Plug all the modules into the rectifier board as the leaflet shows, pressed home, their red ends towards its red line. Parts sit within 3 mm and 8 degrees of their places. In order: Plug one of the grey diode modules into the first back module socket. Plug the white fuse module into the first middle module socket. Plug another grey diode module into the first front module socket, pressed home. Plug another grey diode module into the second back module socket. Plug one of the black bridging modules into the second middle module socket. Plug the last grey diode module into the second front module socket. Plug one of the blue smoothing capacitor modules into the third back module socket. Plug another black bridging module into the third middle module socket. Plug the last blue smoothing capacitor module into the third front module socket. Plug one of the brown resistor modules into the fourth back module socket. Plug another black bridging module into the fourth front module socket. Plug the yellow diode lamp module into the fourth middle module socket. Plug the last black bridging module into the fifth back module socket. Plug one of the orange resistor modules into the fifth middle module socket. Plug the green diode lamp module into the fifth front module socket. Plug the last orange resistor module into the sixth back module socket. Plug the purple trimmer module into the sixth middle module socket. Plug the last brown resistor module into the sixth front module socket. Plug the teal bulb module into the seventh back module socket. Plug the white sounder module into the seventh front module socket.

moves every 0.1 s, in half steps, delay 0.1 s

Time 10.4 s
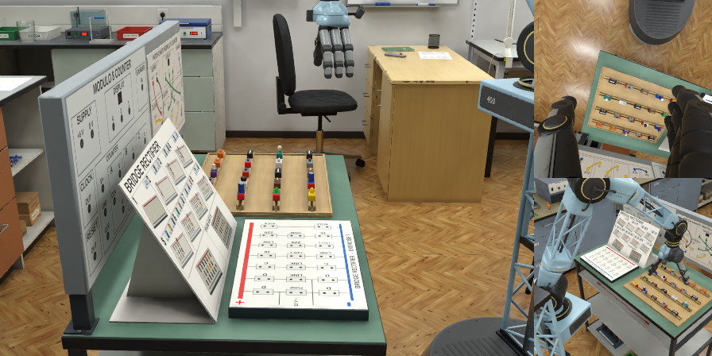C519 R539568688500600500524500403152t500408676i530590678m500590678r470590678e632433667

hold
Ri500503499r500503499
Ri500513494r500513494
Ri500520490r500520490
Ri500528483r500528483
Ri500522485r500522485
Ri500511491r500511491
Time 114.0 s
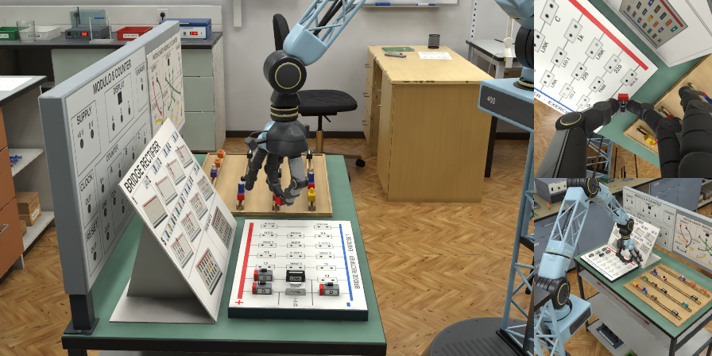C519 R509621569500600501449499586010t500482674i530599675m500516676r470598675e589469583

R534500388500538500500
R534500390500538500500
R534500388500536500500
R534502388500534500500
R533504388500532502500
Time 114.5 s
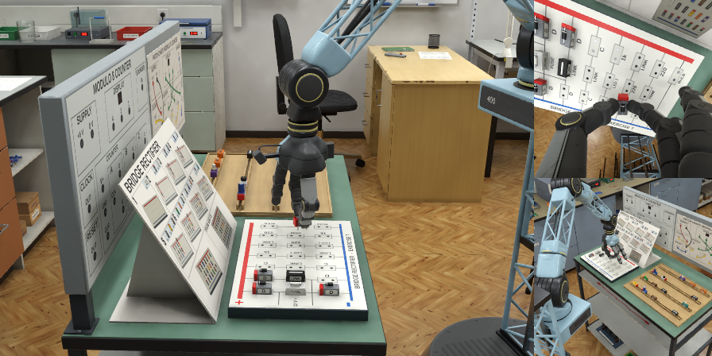C519 R518621539501600501482499598010t500482674i530599675m500516676r470598675e599474564

R534508390500530502500
R531518394500524500500
R529528406500516500500
R519536438500508500500
R509536473
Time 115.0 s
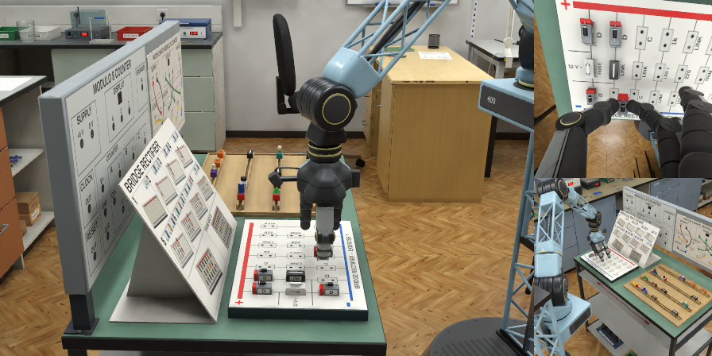C519 R526625513501600502504498600010t500482674i530599675m500516676r470598675e606484549

R501524496
hold
R500498500
hold
hold
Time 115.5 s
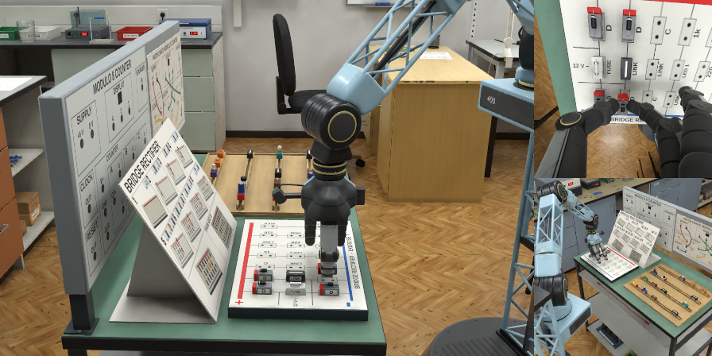C519 R527629511501600501504499600010t500482674i530599675m500516676r470598675e605486548

R501502504
R505506507500500502500
R503512505
R502516500
R500524500
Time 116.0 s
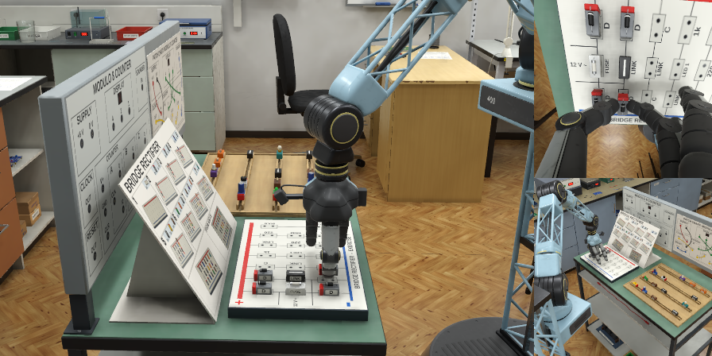C519 R527631511500600501504499600010t500482674i530599675m500516676r470598675e605486548

R500530500
R500536500
R502538500
R502540500
R502528502
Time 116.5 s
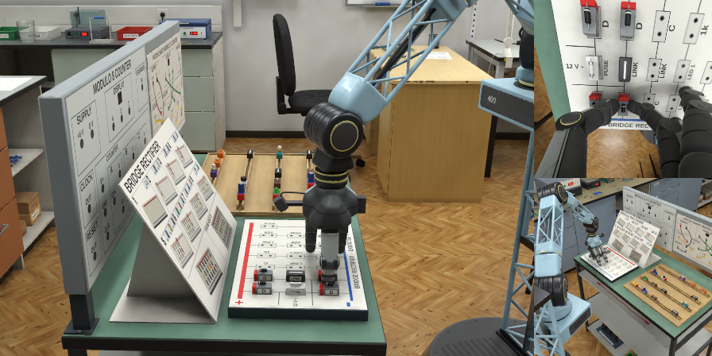C519 R527635511499600501504499600010t500483673i530599675m500516676r470598675e604488547

R502514502
R502500502
R502496500
R502498500
hold
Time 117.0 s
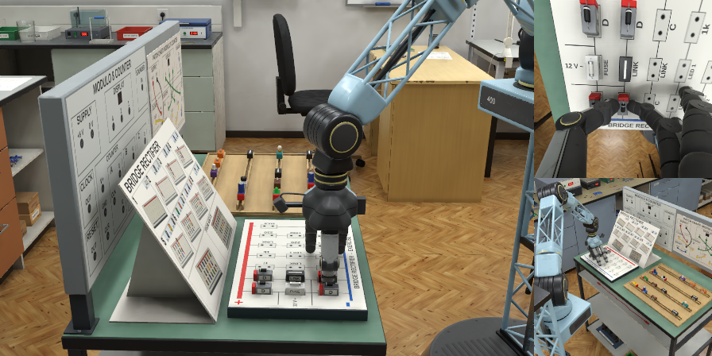C519 R527634511500600501504499600010t500482674i530599675m500516676r470598675e605488547

hold
R502498500t500518492m500472486r500499500
R502496500t500501500m500499500r500499500
R502494502t500499500m500500501r500501500
R502492502m500500499r500501500
R501478504t500500499m500500499
R500462510t500500499e503472519
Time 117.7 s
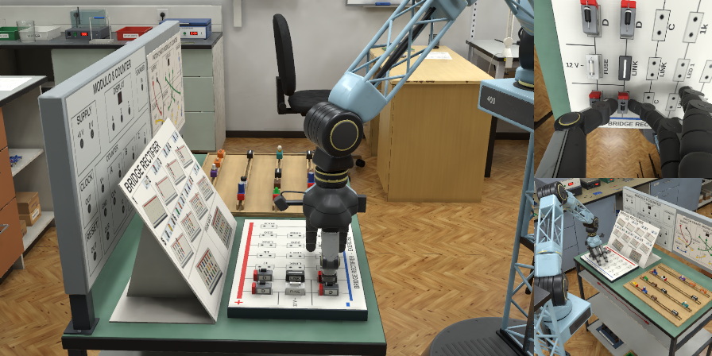C519 R527632512500600501504499600014t500480675i530599675m500518677r470599675e605486548

R499450536500496500500t500496499i500502499m500505500r500501499e502454535
R498448569500488500500t500490501i500513492m500510501r500513492e499442549
R499458595498478500500t500486501i500519488m500513501r500516490e493438560
R498474609500468498500t500488502i500518487m500511501r500516489
R498488611500462498500i500511491m500507501r500514489
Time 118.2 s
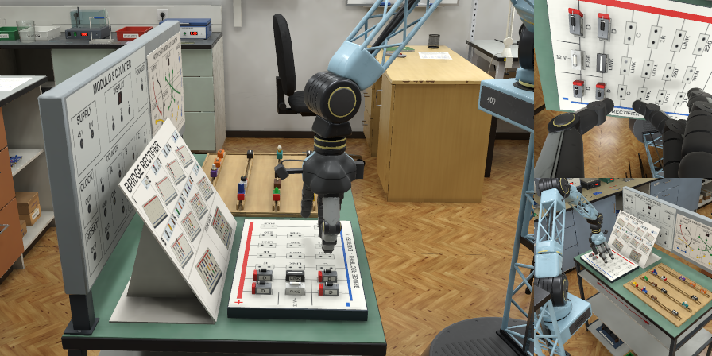C519 R527621530499600500489499599038t500469675i530616664m500530678r470613666e604472561

R499496606500460498500i500508493r500511491
R500498602500462500500
R499498595500462500500i500504497m500501500r500504497
R498498591500462498500
R498500591502460498500
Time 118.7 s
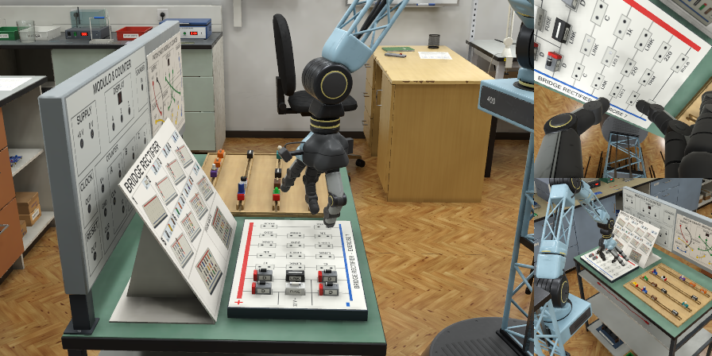C519 R526621556499600500455500589045t500465676i530625657m500533678r470625657e598463578

R498500589500460500500
R500500587500462498500
R500500587500462498500
R498500587500462500500
R500500589500462500500
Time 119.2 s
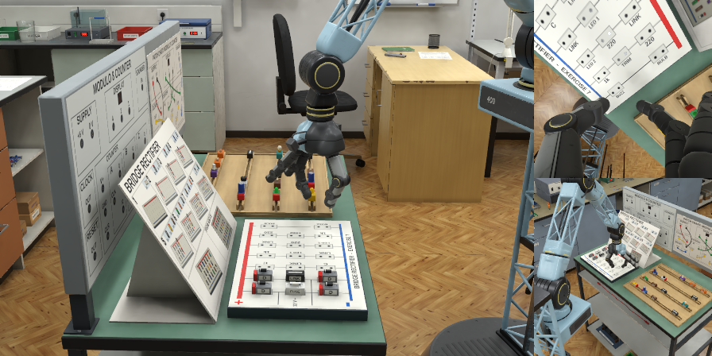C519 R526621579499600500426499567045t500465676i530625657m500533678r470625657e593459595

R500498589500462498500
R498498589500460498500
R498500591500460500500
R499500595500462500500
R500500602500462500500
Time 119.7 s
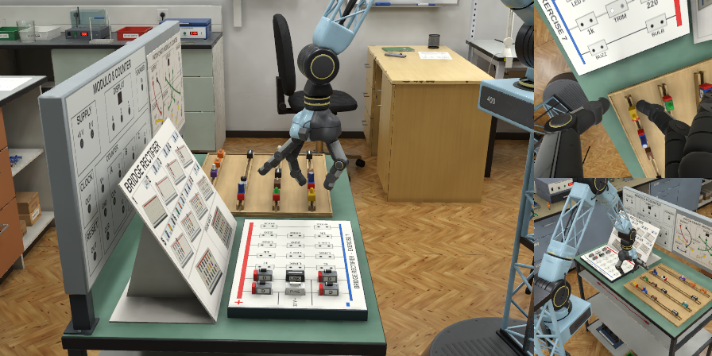C519 R526621603500600500407499536045t500465676i530625657m500533678r470625657e589456614

R499502606500462498500
R498504609500464498500
R498508609500468500500
R500514600500476500500
R500524569500486500500
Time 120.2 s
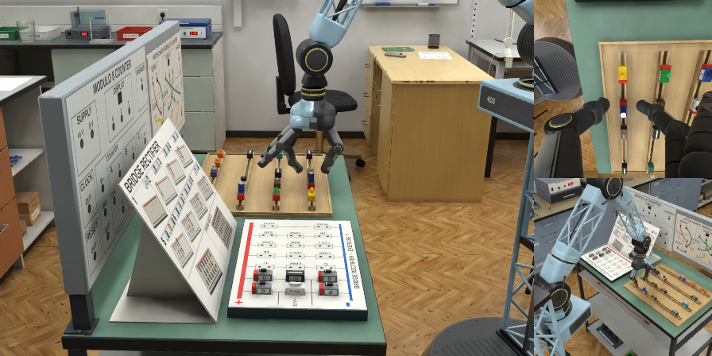C519 R525623631500600500400500506045t500465676i530625657m500533678r470625657e587456635

R500530533
R501522508
hold
hold
R502516502t500502500m500498500
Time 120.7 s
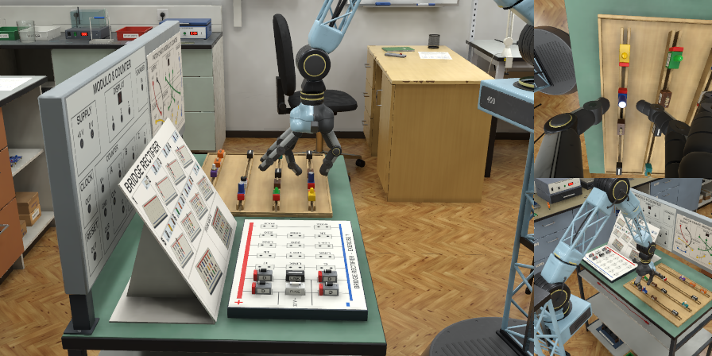C519 R525627635500600500400500504045t500465676i530625657m500533678r470625657e584458638

R502532502t500505500m500495500
R502536502t500509500m500491500
R500528500t500511500m500489500
R500516500t500512500m500489500
Rt500511500m500489500
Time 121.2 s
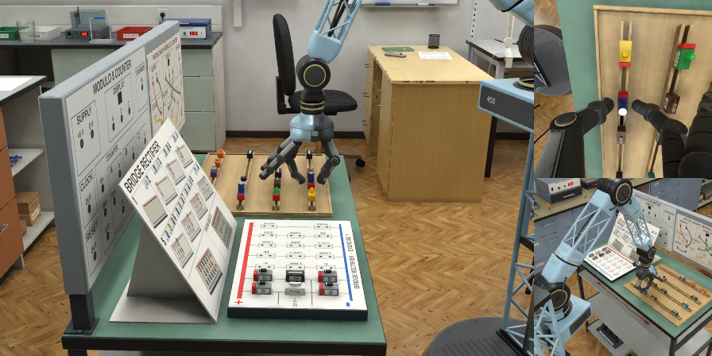C519 R525634636500600500400500504023t500476676i530625657m500522678r470625657e580463638

Rt500509497i500498501m500486495r500498502
Rt500501500i500500499m500499500r500500499
Rt500513494i500498501m500479491r500497503
Rt500526487i500494505m500462479r500493506
Rt500537479m500449464
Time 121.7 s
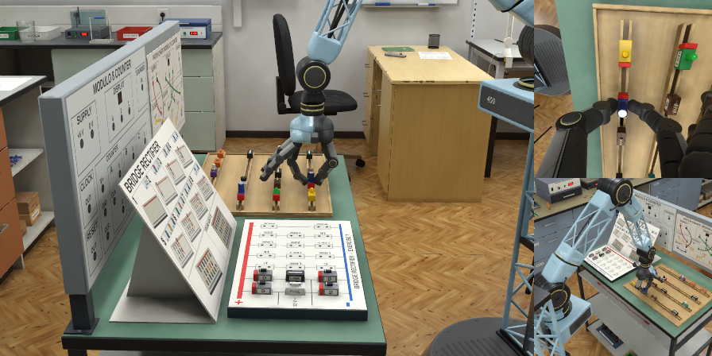C519 R525634636500600500400500504012t500481675i530622659m500516677r470622660e580463638

Rt500535480i500492506m500450465r500492506
R500498500i500492506r500492506
R500482498t500534481i500492505m500450466r500492506
R499464494500502500500i500492505r500492505
R492448468500506500500i500492505r500493505
